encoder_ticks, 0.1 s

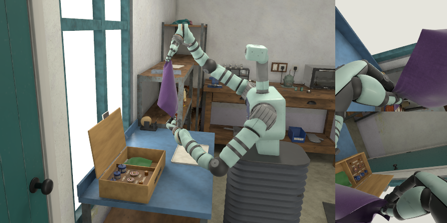R joints 118 37 -34 49 131 -116 -14, 569 -59 571, 47 2 -88, -3 100 1, 0, tips 12 35 105, 19 41 105, 5 38 105. L joints 40 29 -37 99 103 -14 71, 521 -39 238, -8 -91 41, -91 23 34, 0, tips 12 -33 106, 19 -40 105, 5 -40 106. Torso joints 241. Base. Camera 290 1589 758, 16 -95 -28, -98 -17 3
3387,2465,1656,2604,3535,727,1886,0,12,35,105,19,41,105,5,38,105,2501,2374,1623,3175,3218,1884,2858,0,12,-33,106,19,-40,105,5,-40,106,241,0,0,2048

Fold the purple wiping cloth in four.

3360,2492,1665,2653,3530,750,1907,0,15,56,95,16,27,99,4,32,102,2527,2425,1597,3192,3185,1899,2914,0,15,-59,95,15,-25,98,4,-30,101,241,0,0,2048
